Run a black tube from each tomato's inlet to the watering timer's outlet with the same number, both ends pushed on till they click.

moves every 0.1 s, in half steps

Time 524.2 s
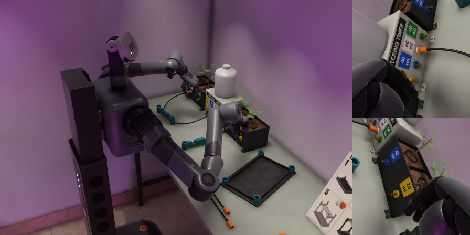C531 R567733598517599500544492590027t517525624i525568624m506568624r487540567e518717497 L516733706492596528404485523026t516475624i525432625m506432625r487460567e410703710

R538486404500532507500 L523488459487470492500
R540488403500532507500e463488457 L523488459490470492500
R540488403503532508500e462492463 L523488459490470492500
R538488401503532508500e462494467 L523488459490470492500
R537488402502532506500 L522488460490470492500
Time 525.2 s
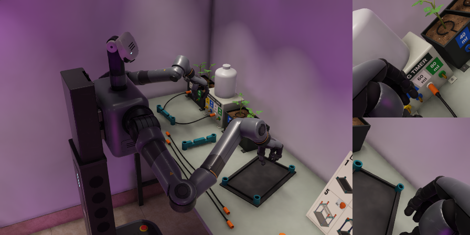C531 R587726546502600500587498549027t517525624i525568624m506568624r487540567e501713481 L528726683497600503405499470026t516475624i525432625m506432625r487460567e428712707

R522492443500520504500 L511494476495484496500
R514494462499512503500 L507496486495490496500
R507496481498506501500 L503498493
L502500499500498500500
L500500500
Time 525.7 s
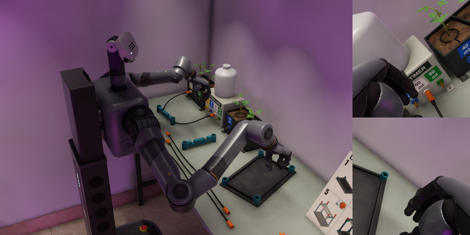C531 R591725536500600500592500540027t517525624i525568624m506568624r487540567e500712480 L530725679500600500408500461026t516475624i525432625m506432625r487460567e432714706

hold
B499500500
B492500500
B480500500
B466500499
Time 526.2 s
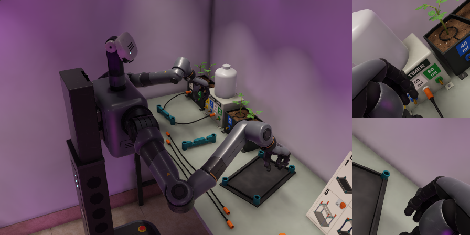C531 R589726536499600500592501540027t517525624i525568624m506568624r487540567e497712478 L528726678499600500408499461026t516475624i525432625m506432625r487460567e428714704

B454500498
B446500498
B441500498
B440500498
B443500498
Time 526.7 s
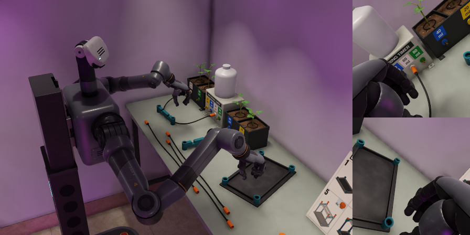C531 R561725522500600500592500540027t517525624i525568624m506568624r487540567e470712466 L501725665499600500408499461026t516475624i525432625m506432625r487460567e403714692

R500500500 B451500499
B461500500
B474500500
B488500500
hold
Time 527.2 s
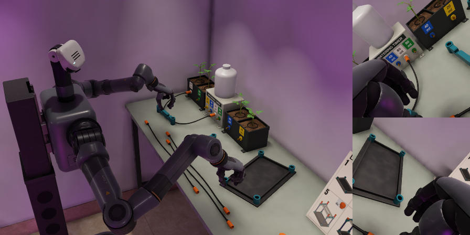C531 R544725513500600500592500540027t517525624i525568624m506568624r487540567e453712458 L484725656500600500408500462026t516475624i525432625m506432625r487460567e386714684

hold
hold
hold
hold
hold
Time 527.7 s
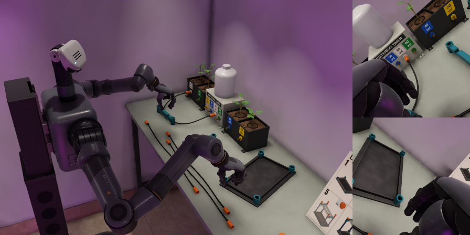C531 R545725514500600500592500540027t517525624i525568624m506568624r487540567e454712458 L484725657499600500408500461026t516475624i525432625m506432625r487460567e387714684

hold
hold
hold
R498516504 L500518496
R499536510 L502540492
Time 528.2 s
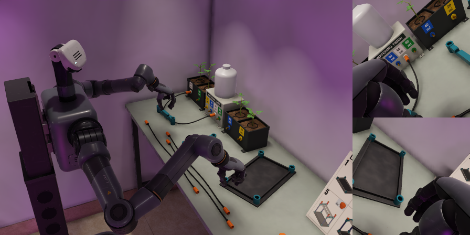C531 R545726515500600500592500540027t517525624i525568624m506568624r487540567e454712458 L484727656499600500408500461026t516475624i525432625m506432625r487460567e386714684

R500558514 L507562488
R499570517500498500500 L507574486
R498578518 L506582484
R498580518 L508582483501498497500
R499574517 L506578484
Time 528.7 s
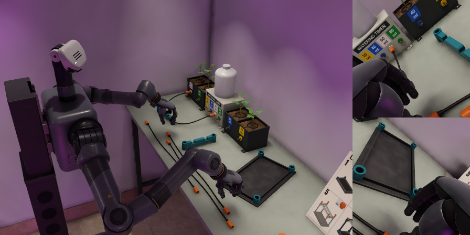C531 R544745519499600500591501540027t517525624i525568624m506568624r487540567e451719460 L486746653500600500408500461026t516475624i525432625m506432625r487460567e383722680

R499562513 L504572488
R498550508 L503556493
R498542504 L501544494
R499534503 L501536497
R500528500 L500530500
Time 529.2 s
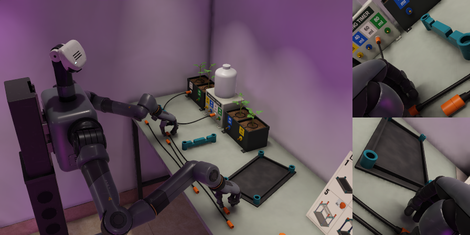C531 R544758521500600500591500540027t517525624i525568624m506568624r487540567e448723462 L487761650500600500408500460026t516475624i525432625m506432625r487460567e382727677

R500516500 L501516502
L500506500
R507500503
R513500506 Lt501499500
R514500507
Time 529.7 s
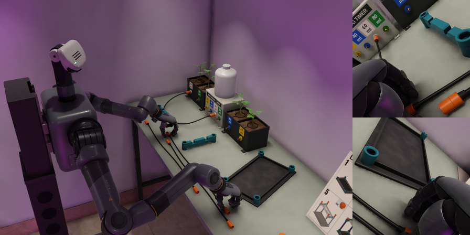C531 R546760522500600500591500540027t517525624i525568624m506568624r487540567e449724463 L487763651500600500408500460026t516475623i525432625m506432625r487460567e381727677

R513500506
R504506502
R497510499 Lt501499500
R496512498
R496512498 L500506500
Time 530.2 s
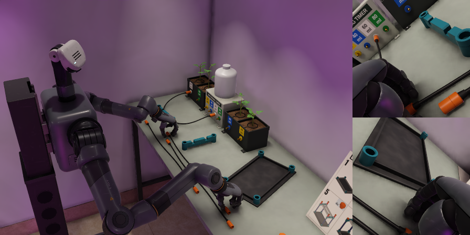C531 R546761522500600500591500540028t517524624i525568624m506568624r487540567e450724463 L487763651500600500408500460026t516475623i525432625m506432625r487460567e381727677

Rt500502500 Lt501499500
R503506501
hold
Lt502499500
Ri500499500m500499500 Lt501498500i500501500m500502500
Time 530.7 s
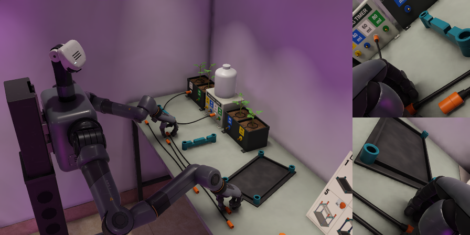C531 R546762522500600500591500540027t517525624i525568624m506568624r487540567e449725463 L487763651500600500408500460026t516475623i525432624m506432625r487460567e381727677

Ri500496500m500496500 Lt501495500i500504500m500505500
R500504500m500496500 L500504500t500495500
Ri500496500m500495500 Li500505500m500505500
Ri500496500m500495500 Lt500494500i500505500m500505500
Ri500496500m500495500 Li500505500m500505500
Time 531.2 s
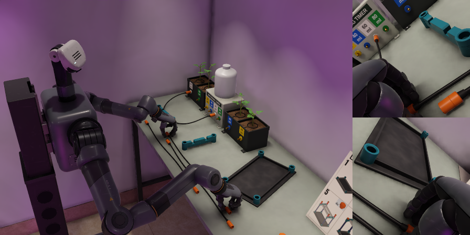C531 R546762522500600500591500540021t517525624i525563625m506562624r487540567e449725463 L487763650500600500408500460018t516473624i525438625m506439625r487460567e381727677

Ri500495500m500495500 Lt501493500i500505500m500505500
Ri500495500m500495500 Lt501492499i500505500m500505500
Ri500495500m500495500 Lt501496499i500505500m500500499
Ri499494500m500495500 Li499505500
Ri499494500m500495500 Lt501494499i500502500m500503499
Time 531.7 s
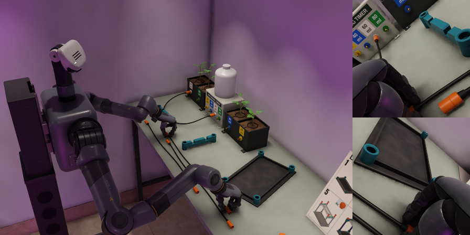C531 R546762522500600500591500540015t517525624i524557625m506555625r487540567e449725463 L487762650500600500408500460011t516471624i524445625m506442624r487460567e381727677

Rt500504499i500498499m500499499 Lt502484496i500504498m500508498r500500498
Rt501514497i500496498m500496497r500500498 Lt503476493i499509496m500511496r500500497
Rt502522494i500493497m500492495r500500497 Lt503472490i499511495m500513494r500500497
R501502502t502524492i499491495m500489494r500500497 Lr500500497
R502490503t502524492i499490495m500488494r500500497 L502492499t503473490r500500497
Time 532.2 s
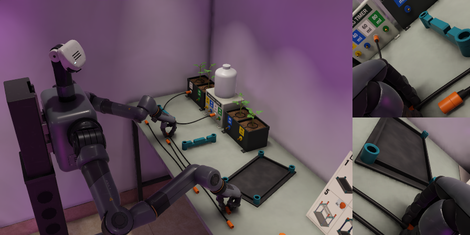C531 R546762522500600500591500540008t517529623i524553624m506554624r487540564e449725463 L487762650500600500408500460008t516469624i524445625m506444625r487460563e381727677

R500472504500498500500i499490496r500500497 L503474498r500500497e508488509
R496452505r500500497 L501454494500502500500r500500497
R489442502499496498500i499489496m500487494r500500497 L493440490500504500500
R481430500500492500500 L486428485500506500500i499512495r500499497
R475422497500490500500t502524492i499488495r500501497 L478422481500510500500
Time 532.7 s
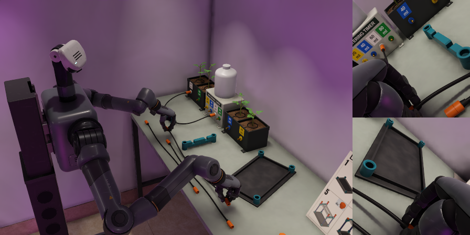C531 R544750523500600500590500544008t517530623i524553624m506554625r487540560e450721461 L486750648500600500407500463007t516468624i524445625m506443625r487459559e383724679

R469416496500486500500 L472416475498514501500
R465414494500484500500 L469414475498516501500r500499499
R467420493501484502500m500486493r500501499 L470420476500516500500
R471430495501486502500 L474430479500514500500e506472513
R479448497500490500500 L480448484498510501500
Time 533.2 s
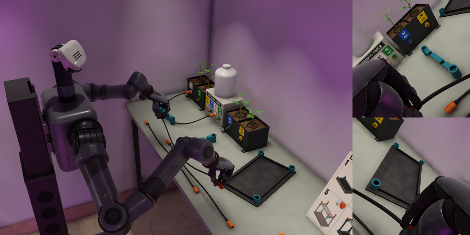C531 R535728521501600500583499555007t517530623i524553624m506554625r487542557e449714457 L478728642501600500403501476007t516468624i524445625m506443625r487458557e384717683

R486466497500494500500 L486466490499506503500
R493482500 L494482494501504502500
L499492498
hold
hold
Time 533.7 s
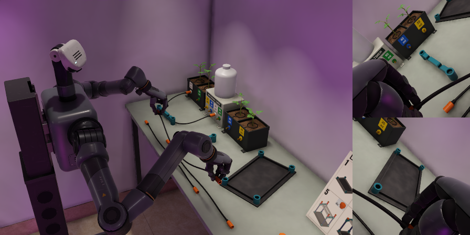C531 R533723521501600500582499558007t517530623i524553624m506554625r487542557e449713456 L476723640500600500402500479007t516468624i524445625m506443625r487458557e385715684

hold
B506500500
B518500500
R503502501 B532500500
L508506505 B545500499
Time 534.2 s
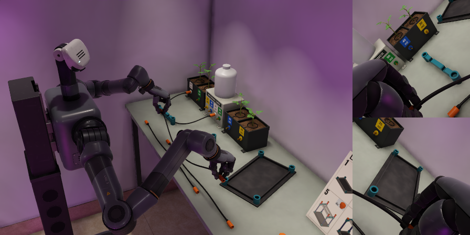C531 R539723523501600500582499557007t517530623i524553624m506554625r487542557e455713459 L482723643500600500402500479007t516468624i524445625m506443625r487458557e392715687

R508504505499498503500 L508506505498500501500 B554500499
B559500499
B559500500
B556500500
B549500499
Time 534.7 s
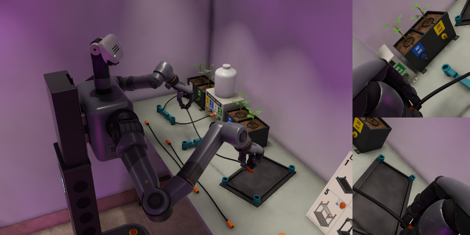C531 R567724537500600500581500558007t517530623i524553624m506554625r487542557e483713472 L511724656500600500402500479007t516468624i524445625m506443625r487458557e420715700

B538500499
R496498498 B524500500
B510500500
hold
hold
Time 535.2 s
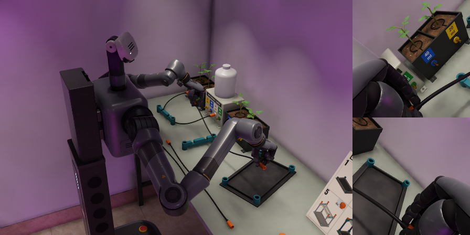C531 R578724541500600500582500558007t517530623i524553624m506554625r487542557e494713477 L522724661500600500402500480007t516468624i524445625m506443625r487458557e430715705

hold
hold
hold
hold
hold
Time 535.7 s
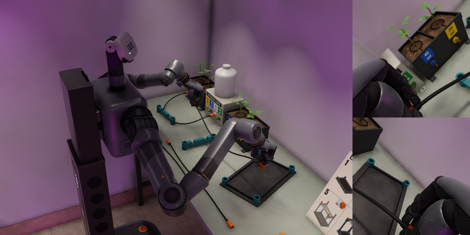C531 R578723541500600500582500558007t517530623i524553624m506554625r487542557e494713477 L521724661500600500402500480007t516468624i524445625m506443625r487458557e430715705

R492498517500494500500 L497498507500506500500
R485496539500488500500 L495496518500512500500
R476494563499482498500 L492494529502516499500
R469492577499478498500 L490494535502522499500
R464490588501474497500 L487492542502526499500
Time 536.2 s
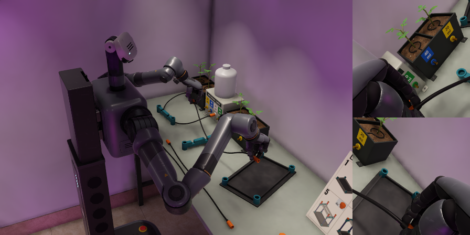C531 R573722553501600499574500568007t517530623i524553624m506554625r487542557e498712478 L520722666500600501400500492007t516468624i524445625m506443625r487458557e424714706

R463490593501472497500 L486490545502530499500
R462490596501472497500 L486490548502530499500
R462490596499472498500 L486490548502530499500
R462490596500472500500 L486490548502530499500
R464490595502470499500 L486492548502532499500
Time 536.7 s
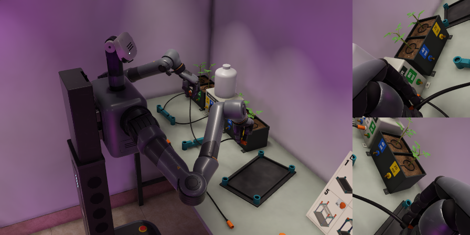C531 R562720579503600499553499585007t517530623i524553624m506554625r487542557e511707485 L516720679502600502402502520007t516468624i524445625m506443625r487458557e414712706

R462492596502470499500 L486492548503532501500
R462492596502472499500 L486490548501530502500
R462490596501472497500 L486490548501530502500
R462490596501470497500 L487490546502530499500
R460492597502470499500 L487490546502530499500
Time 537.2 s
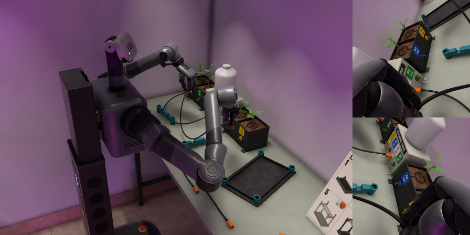C531 R552718605505600499528499596007t517530623i524553624m506554625r487542557e526707502 L512717692503600503412502547007t516468624i524445625m506443625r487458557e411710706

R462492596502472499500 L486490548502530499500
R462490596501472497500 L486490548503532501500
R462490596501472497500 L484490546503532501500
R462492596502472499500 L486490548502530499500
R461492594502472499500 L486492548502530499500
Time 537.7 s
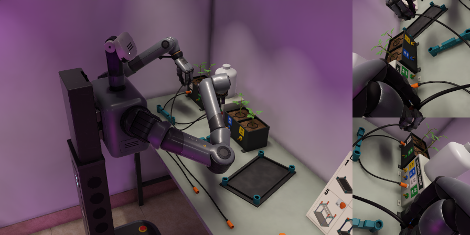C531 R542715631507600501501499600007t517530623i524553624m506554625r487542557e537707526 L508715705506600504429501571007t516468624i524445625m506443625r487458557e414708708

R461490594501472497500 L487494546502530499500
R461492594501470497500 L489500545503530501500
R464500595501470497500 L494514542503530501500
R472512592502468499500 L501528538503530501500e520486506
R485532579502468499500 L509542532502528499500e516482506
